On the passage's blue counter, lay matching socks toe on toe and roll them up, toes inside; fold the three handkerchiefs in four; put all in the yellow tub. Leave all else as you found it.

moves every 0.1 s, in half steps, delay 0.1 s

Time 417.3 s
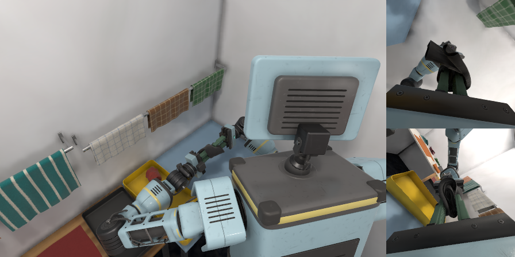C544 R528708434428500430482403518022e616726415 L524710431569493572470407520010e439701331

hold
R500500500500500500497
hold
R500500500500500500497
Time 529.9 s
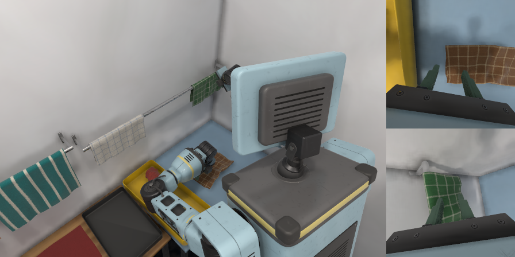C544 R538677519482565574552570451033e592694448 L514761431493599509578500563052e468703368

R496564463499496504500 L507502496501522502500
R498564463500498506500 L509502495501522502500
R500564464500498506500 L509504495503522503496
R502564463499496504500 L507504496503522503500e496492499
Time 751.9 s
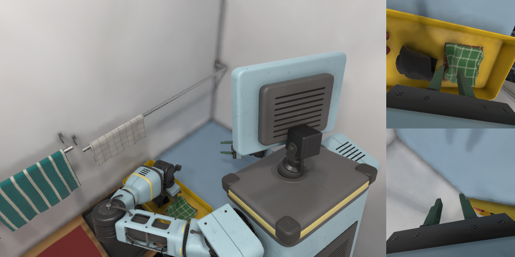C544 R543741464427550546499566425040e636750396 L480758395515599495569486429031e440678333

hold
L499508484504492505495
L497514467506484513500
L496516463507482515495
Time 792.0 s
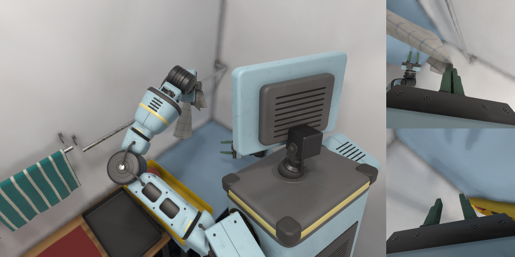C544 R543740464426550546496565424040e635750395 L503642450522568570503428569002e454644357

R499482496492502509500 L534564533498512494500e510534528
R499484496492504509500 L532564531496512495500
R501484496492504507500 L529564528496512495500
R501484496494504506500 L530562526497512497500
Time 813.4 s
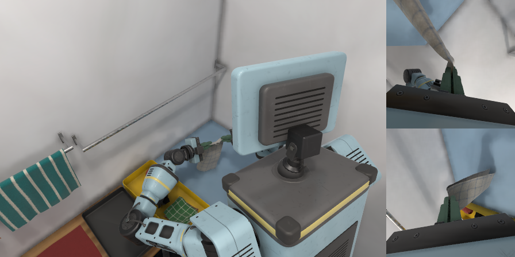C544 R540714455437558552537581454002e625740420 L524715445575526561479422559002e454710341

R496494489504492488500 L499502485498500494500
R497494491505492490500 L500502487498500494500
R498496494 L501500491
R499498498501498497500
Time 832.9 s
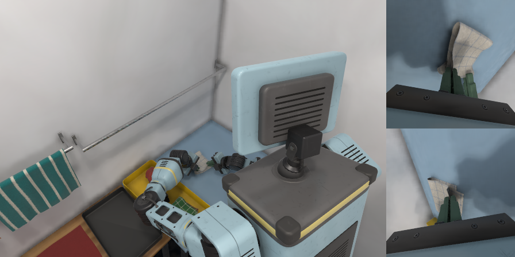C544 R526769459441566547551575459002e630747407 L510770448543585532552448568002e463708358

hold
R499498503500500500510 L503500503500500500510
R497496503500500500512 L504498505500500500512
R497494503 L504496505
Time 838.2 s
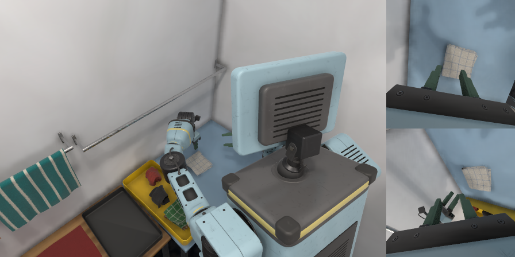C544 R543725463428553545518577439041e639743414 L503745468517598510568496427042e485684386

hold
R500504500 L500502500
R500518500e516502516 L502518499499500498500e500530500
R500538500497500499500e531510536 L503540497497500499500e494570502
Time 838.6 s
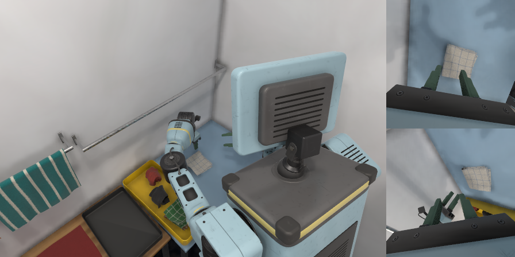C544 R543725463428553545518577439041e639743414 L503745468517598510568496427042e485684386

R502554499e534520545 L501558497497500499500e490596501
R502554499e532524544 L498552501e490596501
R500548500e526526538 L498544501e494588500
R500538500e516526535 L499536503e496576501
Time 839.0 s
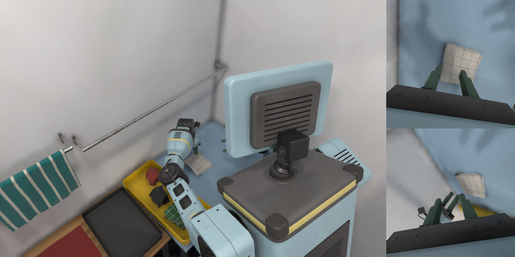C544 R544737463428554544519576438041e646747421 L503757468518598509568494427042e484702386

R501530502e512524534 L499530503503500501500e499570503
R501522502502500499500e508520537 L499520504e501564504
R501506502503500501500e507506533 L499506503e506542504
R501504504498500501500 L506522500e500500500
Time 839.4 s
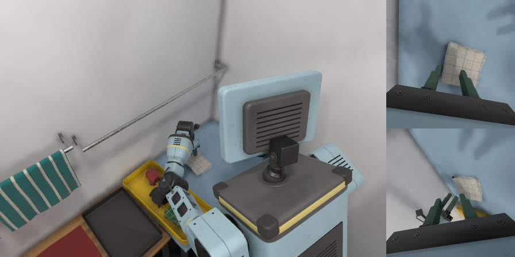C544 R543741463428553544519577438041e648752427 L502756469516598512568498427042e483715387

hold
hold
hold
hold
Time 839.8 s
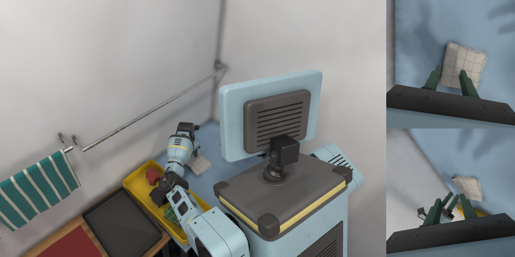C544 R543742463428554544519576438041e648752427 L503762468517598510568496427042e483715387

Re497506492
Re486520477
Re473532463
R499500498e464536457
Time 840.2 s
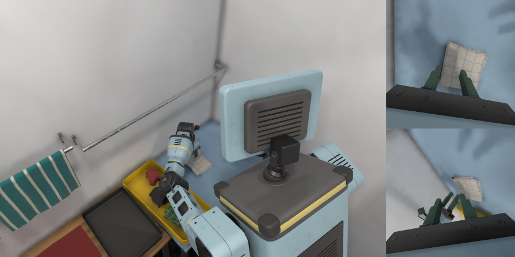C544 R543742463428554544519576437041e647753425 L503762468517598510568496427042e483715386

Re461534454 L500500500
Re469526464
hold
hold
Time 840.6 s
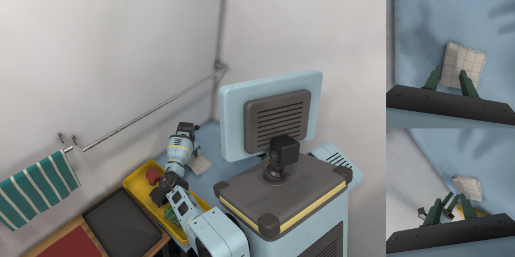C544 R544742463428554544519576437041e640760416 L503762468517598510568496427042e483715387

hold
L501514502
L500528506
L500532506
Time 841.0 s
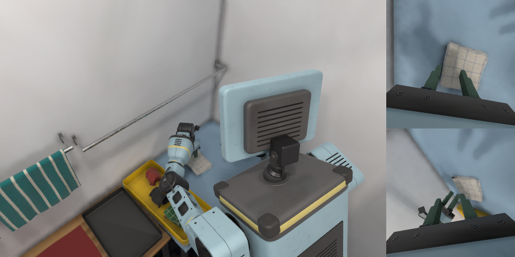C544 R544742463428554544519576437041e639760416 L503764468517598510568495427042e484715387

L500528506500498500500
L501524502
L501522502
L499518503
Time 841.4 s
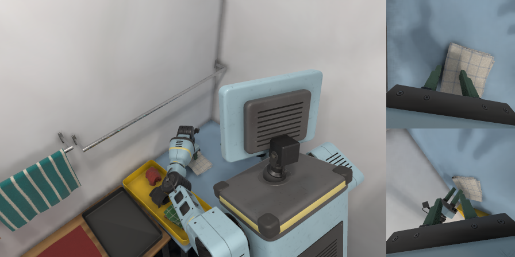C544 R544742463428554544519576437041e639760416 L503770469517598510569495428042e486717387

L499516503
L498514501
L500512500
L500510500
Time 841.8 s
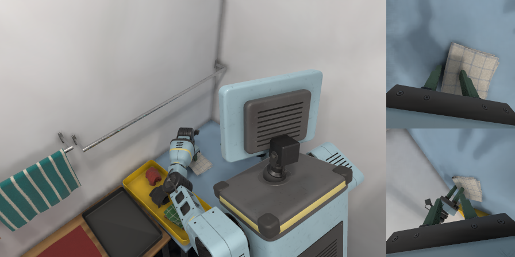C544 R544742463428554544519576437041e639760416 L503773469517598510569495428042e487718387

L500508500
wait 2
L500502500
L500504500500500500497
L502504499
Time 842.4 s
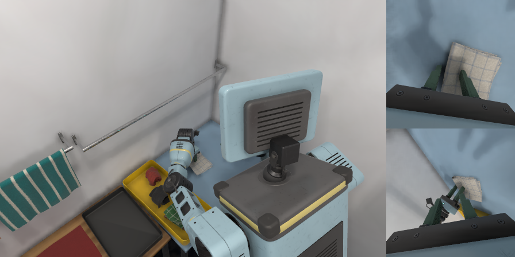C544 R544742463428554544519576437041e639760416 L503774469517598510569495428042e488718387

R498500501 L505504496500500500496
L505504496500500500496
L504504494500500500496
L504504494500500500496
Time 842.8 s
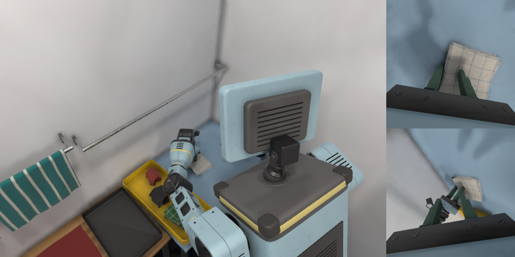C544 R543742463428554544519576437041e639760416 L504774469517598510569495427034e488719387

L504504494500500500496
L504504494497500499496
L504504494497500499496
L505504496499500498496
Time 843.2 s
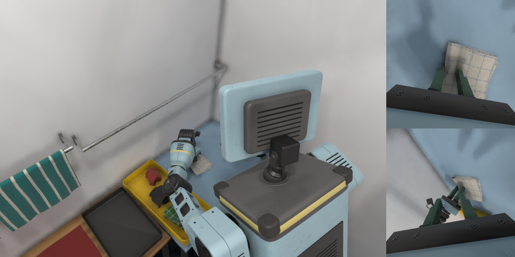C544 R543742463428554544519576437041e639760416 L505774468517598509569495427026e487719386

L503504497499498498496
L501504497497500499496
L501504497498500501496
hold
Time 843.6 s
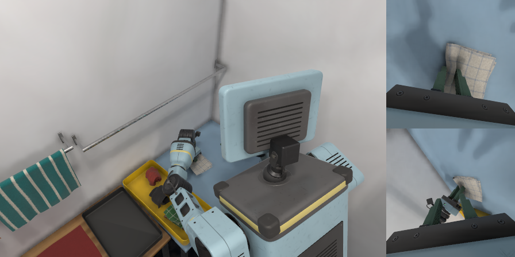C544 R543742463428554544519576437041e639760416 L505774467518598508569493428018e487720386

hold
L501504497499500498495
L503504497
L503504495497500497496
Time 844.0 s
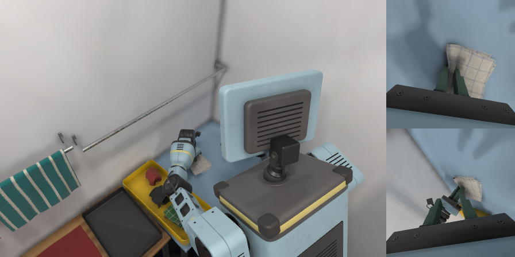C544 R543742463428554544519576437041e639760416 L506774467519598508569493428014e487720386

L504504494
L504504494497500499497
L504504494
L503504495500500500497
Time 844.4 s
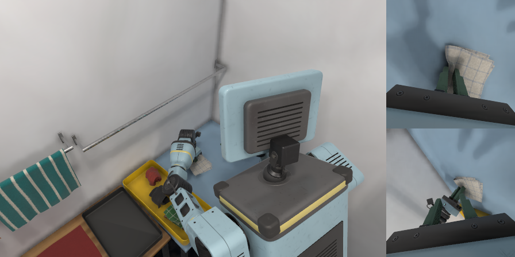C544 R543742463428554544519576437041e639760416 L506774466520598507569491428012e487720386

L501504497500500500505
hold
hold
hold
L499504498500500500492
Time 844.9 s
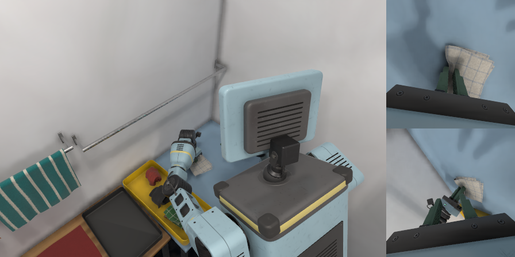C544 R543742463428554544519576437041e639760416 L507774466520598507569491428011e487720386

L499502498
L500502500500500500497
L500500500
hold
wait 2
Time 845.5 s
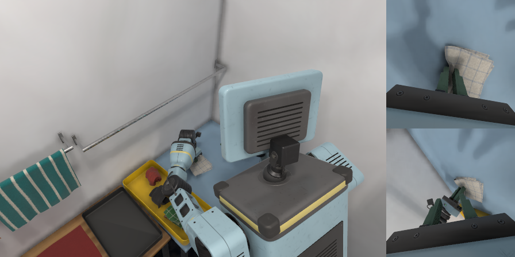C544 R543742463428554544519576437041e639760416 L507774466520598507568491428010e486721386

L504492494
L508484491497498499500
L509478489
L509476489
L509476489
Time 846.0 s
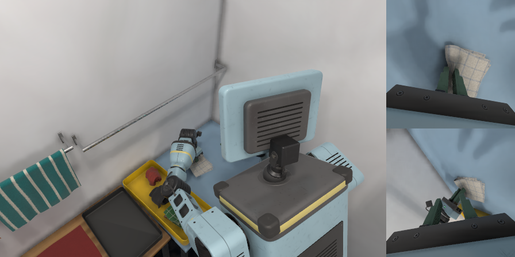C544 R543742463428554544519576437041e639760416 L508771464520598506569490428010e485721385

L508476487
L508474487499500498500
L508474487
L506482492
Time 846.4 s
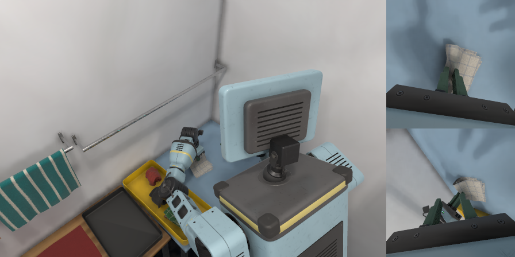C544 R543742463428554544519576437041e639760416 L510766462521598506569490428010e483721383

L501494497
hold
hold
hold
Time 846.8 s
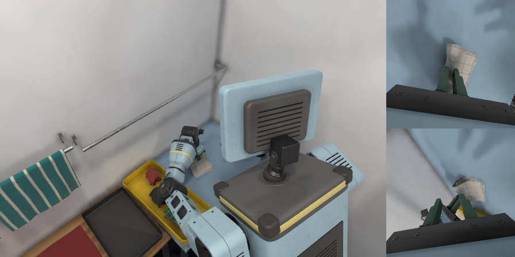C544 R543742463428554544519576437041e639760416 L510764461521598506569489428010e482721383

hold
L503500501
hold
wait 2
L503486495499500498500
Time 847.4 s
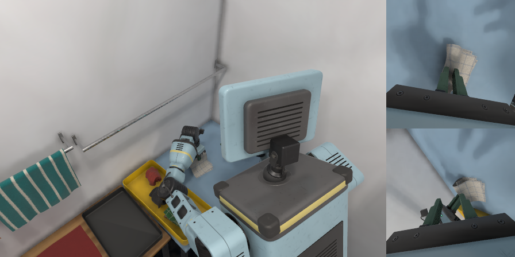C544 R543742463428554544519576437041e639760416 L511764461521598506569489428010e482721383

L506470487
L508460485499500496500
L507458483
L505456484499500496500
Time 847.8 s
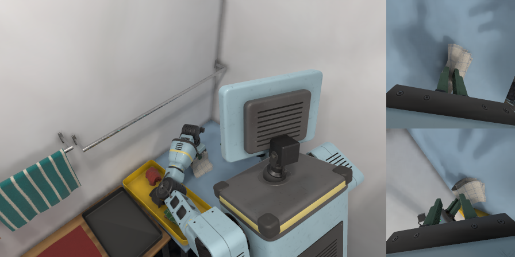C544 R543742463428554544519576437041e639760416 L512759459522597506569489428010e481721383

L503454484499498496500
L504454482499498496500e482484498
L506454481499500496500e478476497
L504456480499500496500e473472496
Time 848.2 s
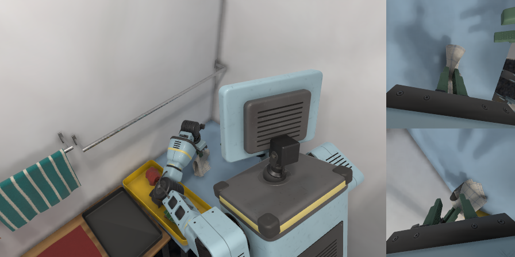C544 R543742463428554544519576437041e639760416 L513749455525597505569486429010e478718382

L503458478498500494500e471472495
L505462477e470472493
L505466477499500496500e475474494
L503480484e483484493
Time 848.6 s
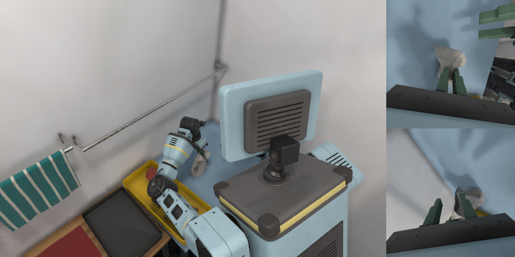C544 R543742463428554544519576437041e639760416 L514739451528596505569483429010e472712381

hold
L500500500
hold
hold
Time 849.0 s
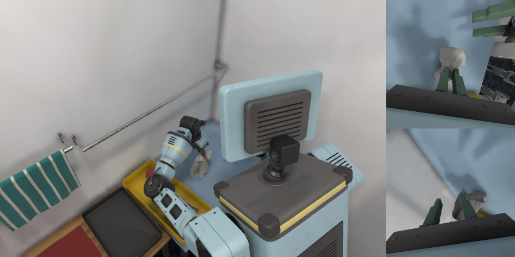C544 R543742463428554544519576437041e639760416 L514737449529596504569482429010e470710380

hold
hold
hold
hold
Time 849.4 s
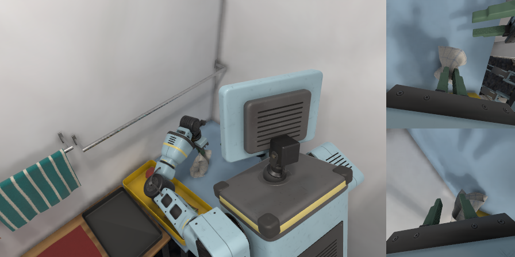C544 R543742463428554544519576437041e639760416 L514737449529596504569482429010e470710380

hold
hold
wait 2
R500492500503500501500e513486513 L500490500e504498501
R500474500e529456530 L500472500502500499500e513488500
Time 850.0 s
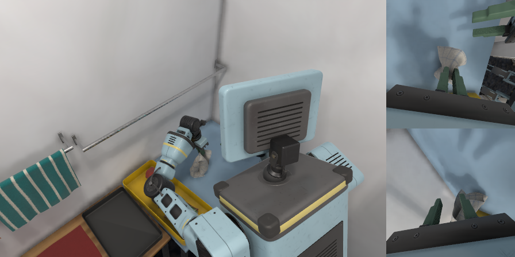C544 R543742463428554544519576437041e639760416 L514737449529596504569482429010e470710380

R501454502e535428541 L501454502503500501500e518472498
R501442502e532416540 L501442502e522458497
R500442500500500500500e529414535 L500442500e522454497
R500450500e527420523 L500450500e521456493
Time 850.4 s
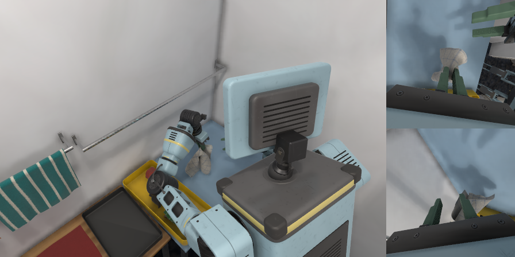C544 R543731464428553545518577439041e645747424 L514726449529596506569484429010e473705380

R502464499e526424514 L500462500e522460490
R502480499e527430506 L500480500e525468487
R501502502500500500500 L500500500e498500501
hold
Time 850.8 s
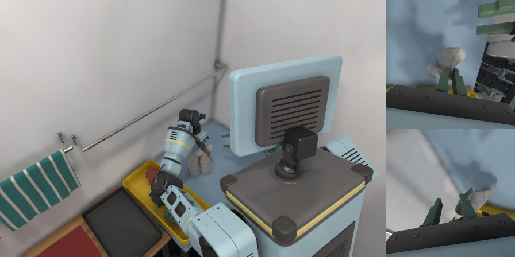C544 R543727463428553544518576438041e649736427 L514729448531595501568479430010e478702378

hold
R502506499
hold
hold
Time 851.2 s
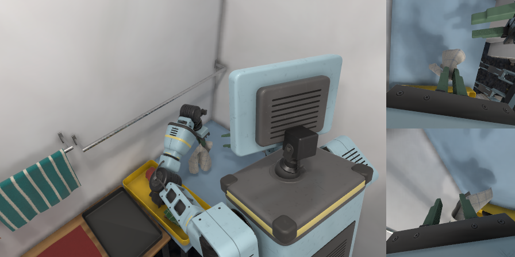C544 R543726463427552544518577439041e648736427 L514720449529596505569483429010e477698379

hold
hold
hold
hold
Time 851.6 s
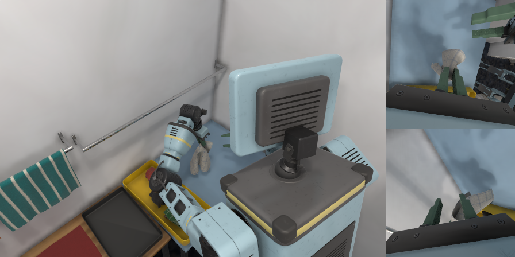C544 R543726463427552545518577439041e648736427 L514720449529596505569483429010e477698379

hold
hold
hold
hold
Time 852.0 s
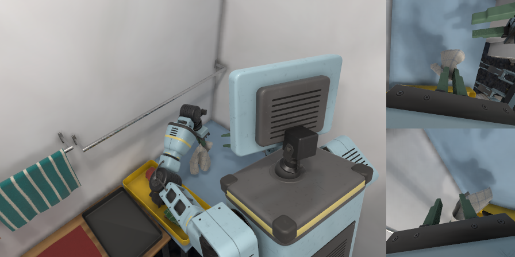C544 R543725463427552545518577439041e648736427 L514720449529596505569483429010e477698379

hold
hold
hold
hold
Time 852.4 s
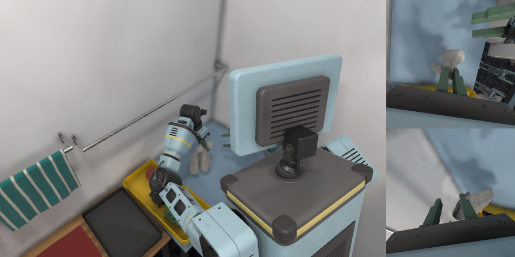C544 R543725463427552545518577439041e648736427 L514720449529596505569483429010e477698379

hold
hold
Re494508494
Re480524477
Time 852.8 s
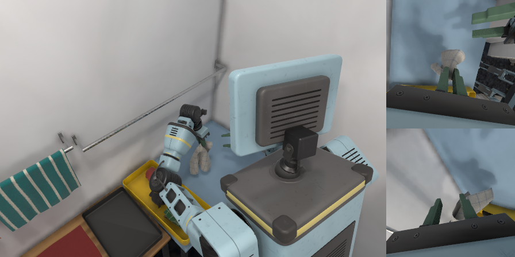C544 R543725463427552545518577439041e648736427 L514720449529596505569483429010e477698379

R497500499e468534462
Re461536454
Re459534453
R500500500e457534453
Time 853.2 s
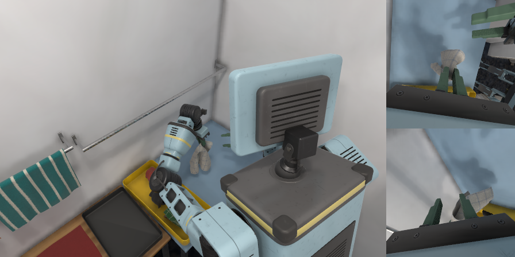C544 R543725463427552544518577439041e642742420 L514720449529596505569484429010e477698379

Re468522469
hold
hold
hold
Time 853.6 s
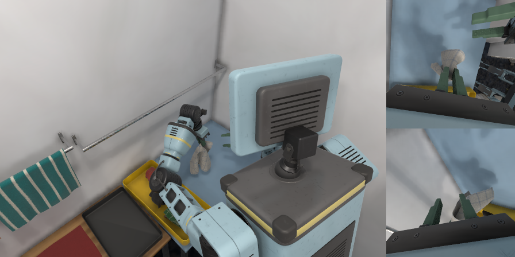C544 R543725463428552545518577439041e636746414 L514720449529596505569483429010e477698379

hold
R500500500498500501500 L501500502502502499500
R499504498492504507500 L501498508504512501500e494488502
R499506498485506511497 L500496513507524502500e491474505
R499506498481508513500 L501494515509530501500e496474506
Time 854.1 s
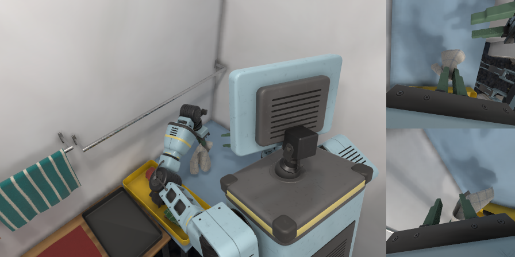C544 R543726463427552544516576437041e636747413 L514720450529596506566485426010e476697379

R500504500482510515500 L501494516511530501500
R499508498482508515500 L502496518511530501500
R499508498483508512500 L502496518511530502500
R499506498483508512500 L502494518511528502500
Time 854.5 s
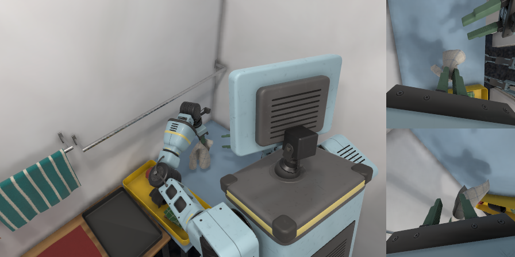C544 R543727463424550541504567426041e635749408 L515719453529595506548491413010e476693381

R499506496481510513500 L501496516511528501500
R499506498482510515500 L501496515511530501500
R497506499482508515500 L501494516511530502500
R499508498481508513500e487508473 L502494518511530502500
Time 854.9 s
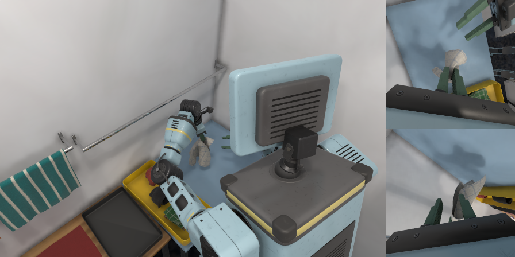C544 R542728462422549540494558419038e633751403 L515718456530595507531498405010e478690383

R499506498481508513500 L502496518511530501497
R499506498484508514500 L499496517509528501500
R499506498484508514500 L499496515509528501500
R499506498481510513500 L501494516511530501500
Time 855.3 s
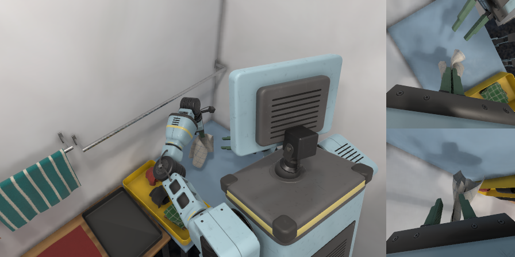C544 R542730462419545538483544412038e631752398 L515717460530595508506506400002e481687385

R499506498481510513500 L501494516511530502500
R497508497481508513500 L501494516511530502500
R497506499482508515500 L501496516511530501500
R499506498482508515500 L502496518511530501500
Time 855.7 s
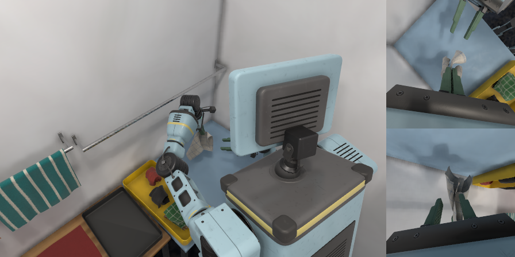C544 R542732461418542538473529408038e628753393 L515716464531595509484514402002e483685387

R499506498481508513500 L501496516511530502500
R499506498483508512500e482504472 L501494516511530502500
R499506498483508512500 L499496517509526501500
R499504498490506508500 L499496511506516500500
